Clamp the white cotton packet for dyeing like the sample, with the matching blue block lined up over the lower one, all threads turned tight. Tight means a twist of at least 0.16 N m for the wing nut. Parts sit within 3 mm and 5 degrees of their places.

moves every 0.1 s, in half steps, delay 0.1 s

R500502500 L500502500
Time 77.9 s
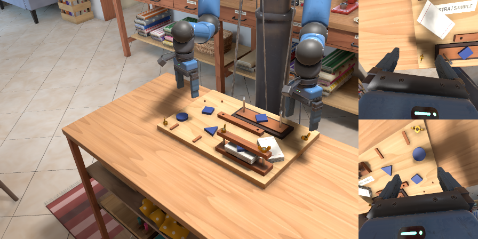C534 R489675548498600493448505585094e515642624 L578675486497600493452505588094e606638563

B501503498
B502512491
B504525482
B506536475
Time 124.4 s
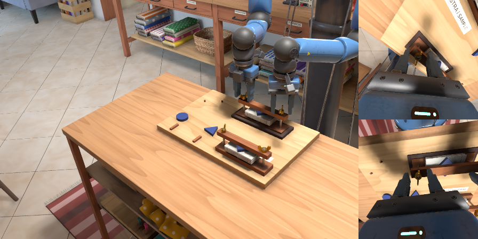C534 R541681540501600500582500443045e567639613 L569681511500600500400500509045e641639543

R500500500499384502500 L500502500500384500500
R500500500500382500500 L500502500502382501500
R500502500500382500500 L500502500502382501500
R501502498500382500500 L500502500500384500500
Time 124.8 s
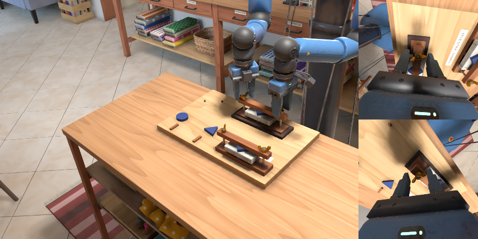C534 R541681540500600500598500517045e567639614 L569681511500600500423500436045e641639543

R500502500500382500500 L500502500500384500500
R500502500500384500500 L500502500500382500500
R500502500500384500500 L500502500500382500500
R500502500500382500464 L499502502502384501464
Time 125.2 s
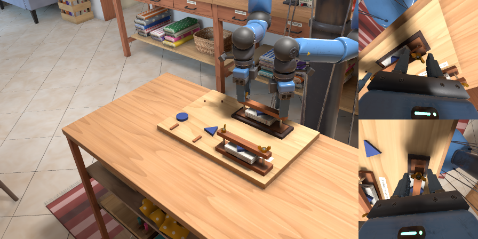C534 R541681539500600500538500593045e567639613 L569681511500600499513499401045e641639543

R500502500500382500500 L502502501502382501500
R500502500498392499461 L502502501500390500461
R500502500498434499500 L500502500500432500500
R500502500500476500500
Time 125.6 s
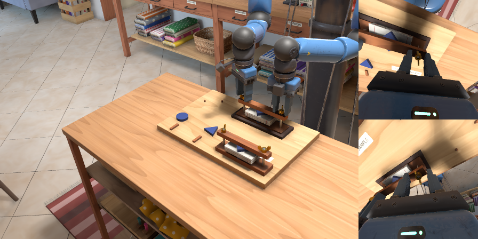C534 R541681539501600500453500588042e566639613 L569681511500600499584500447025e641639543

hold
hold
hold
hold
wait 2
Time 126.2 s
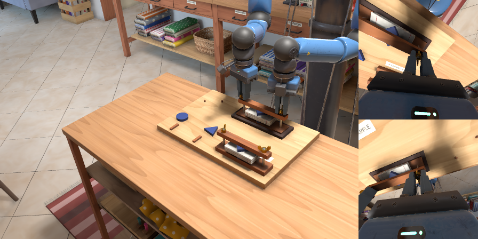C534 R541681539501600500444500583016e566639613 L569681511500600500589500455015e641639543

hold
hold
R503502500
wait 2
R502502501500550500500 L500502500500550500500
R502502501500600500500 L500502500500600500500
R501502498500616500500 L500502500500614500500
R501502498500616500500 L500502500500616500500
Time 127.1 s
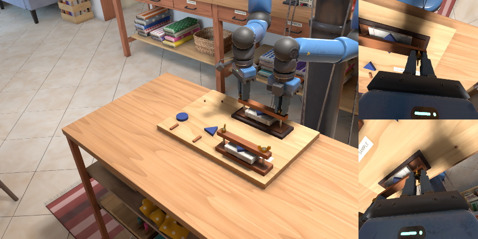C534 R541681540500600500468500595016e567639614 L569681511500600499574500433015e641639543

R501502498500618500500 L499502502500618500500
R501502498500618500500 L499502502500618500500
R501502498500618500500 L499502502500618500500
R501502498500618500500 L499502502500618500500
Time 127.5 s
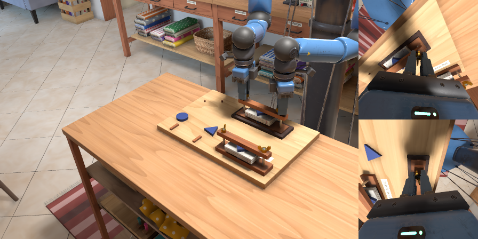C534 R541681540500600500563500578016e567639614 L569681511500600500484500401015e641639543

R501502498500616500500 L499502502500616500500
R501502498500616500500 L500502503500618500500
R501502498500618500500 L500502503500618500500
R501502498500618500500 L499502502500618500500
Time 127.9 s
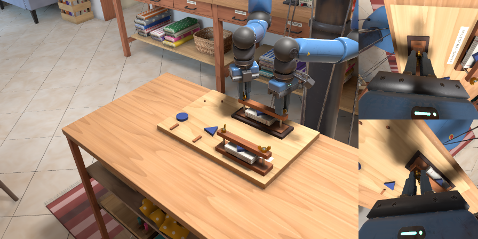C534 R541681540500600500599500511016e567639614 L569681511500600500419500441015e640639543

R501502498500618500500 L499502502500618500500
R501502498500610500529 L499502502500610500529
R501502498500568500500 L499502502500568500500
hold
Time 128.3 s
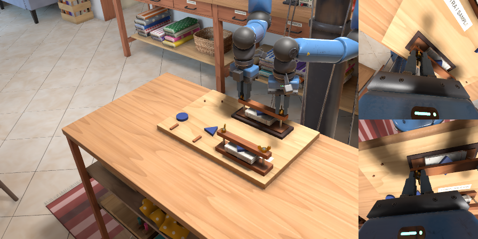C534 R541681540500600500564500423016e567639614 L569681511500600500406500535015e640639543

hold
hold
R499502502500500500500
R499502502500492500500 L502502501500492500500
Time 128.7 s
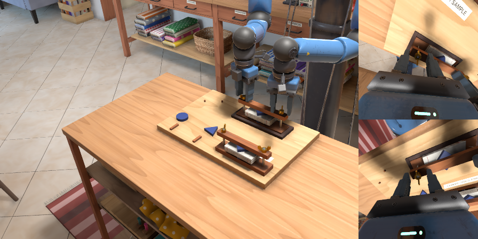C534 R541681539500600500556500417045e567639613 L569681511500600500411500545044e640639543

R500502500500450500500 L502502501500450500500
R500502500500406500500 L500502500500406500500
R500502500500386500500 L500502500500386500500
R500502500498382499500 L500502500500384500500
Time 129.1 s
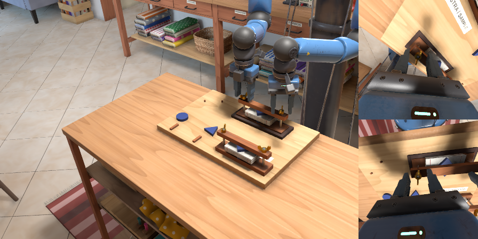C534 R541681540500600500582500443045e567639614 L569681511500600500400500509044e640639543

R500502500498384499500 L500502500500384500500
R500504500500384500500 L500502500500382500500
R500502500500382500500 L500502500500382500500
R500502500500382500500 L500504500500382500500
